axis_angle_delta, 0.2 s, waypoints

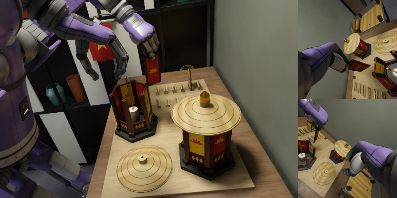R 388 -139 374, 0 0 -100, 98 18 0, 34, tips 15 22 124, 21 72 125, 4 71 125, -12 72 122. L 485 90 308, 28 16 -95, -57 82 -3, 0, tips 14 -39 124, 16 -55 125, 6 -45 64, -10 -42 57. Base. Camera 513 -567 564, -8 84 -54, 99 0 -15

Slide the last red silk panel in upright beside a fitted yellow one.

right position: 0.0 0.0 0.0; rotation: 0.05 -0.30 0.95 0.8; gripper: 3.4; thumb: 0.0 0.0 0.0; middle: 0.0 0.0 0.0; ring: 0.0 0.0 0.0
left position: -4.2 -3.3 0.5; rotation: -0.13 0.04 -0.99 7.6; thumb: 0.2 -0.8 -0.3; index: 0.1 0.7 -0.2; middle: 0.0 0.0 0.0; ring: 0.0 -0.1 -0.1
base: 0.0 0.0 0.0
